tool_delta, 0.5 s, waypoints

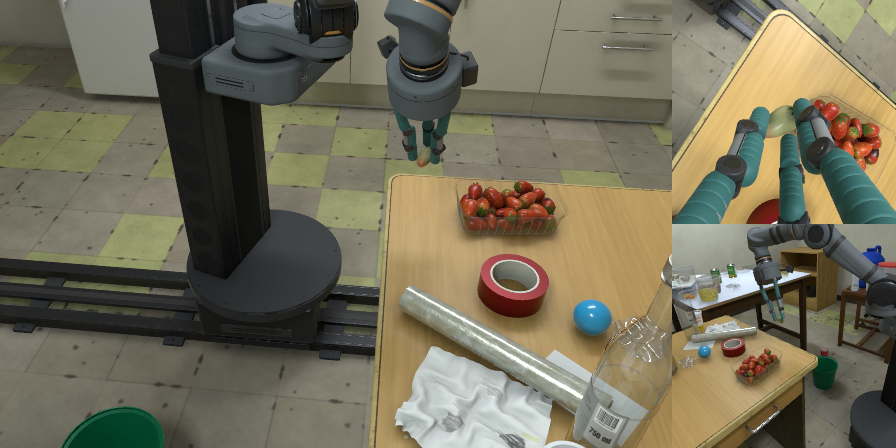R 143 510 823, 14 91 40, 26 -42 87, 26. Base. Camera 1386, 0 63 78, 100 0 0

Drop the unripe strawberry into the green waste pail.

R528494479486444569495 B500500500
